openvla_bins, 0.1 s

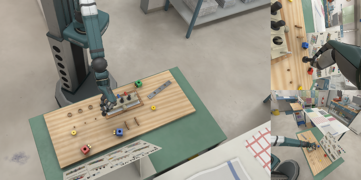R -157 102 1258, -38 81 44, 78 54 -32, 3, tips 15 33 124, 16 57 125, 6 45 63. Base. Camera 1264, 8 -54 -84

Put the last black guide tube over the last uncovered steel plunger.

137 113 132 128 125 123 0 128 128 128 128 128 128 128 128 128 128 128 128
